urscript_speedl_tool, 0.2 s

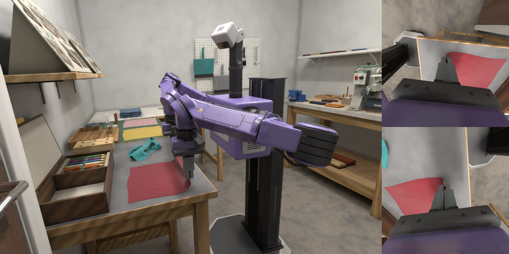R -82 317 828, 0 100 0, 97 0 24, 6. L -22 317 609, 0 100 0, -97 0 -23, 3. Base. Camera 376, -1 26 97, 100 5 0

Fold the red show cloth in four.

speedl(in_tool([0.002, -0.086, -0.055, 0.00, 0.00, 0.00]), a=5) # right
rq_move(238) # right
speedl(in_tool([0.002, 0.092, -0.055, 0.00, 0.00, 0.00]), a=5) # left
rq_move(255) # left
set_base([0.000, 0.000, 0.00])
